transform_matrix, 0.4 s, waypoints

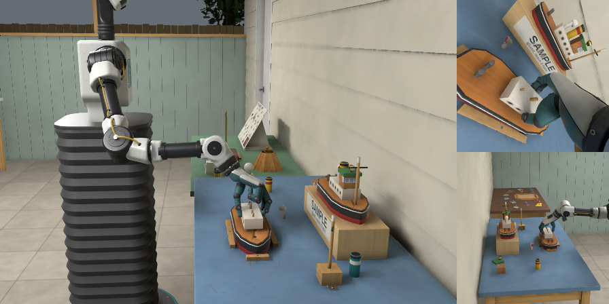R 485 -561 72, 1 -31 -95, 100 0 1, 48, tips 16 13 124, 24 75 125, 7 75 125, -10 43 56, -22 42 50. Base. Camera 308 -1849 577, 8 97 -24, 100 -8 1
matrix: 0.008 1.000 0.013 0.485 0.949 -0.004 -0.315 -0.561 -0.315 0.015 -0.949 0.072; gripper: 0.048; thumb: 0.016 0.013 0.124; index: 0.024 0.075 0.125; middle: 0.007 0.075 0.125; ring: -0.010 0.043 0.056; little: -0.022 0.042 0.050
base: 0.000 0.000 0.000

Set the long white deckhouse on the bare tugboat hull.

matrix: 0.008 1.000 0.014 0.486 0.949 -0.003 -0.316 -0.560 -0.315 0.016 -0.949 0.062; gripper: 0.034; thumb: 0.016 0.022 0.123; index: 0.023 0.070 0.124; middle: 0.007 0.070 0.124; little: -0.021 0.041 0.051
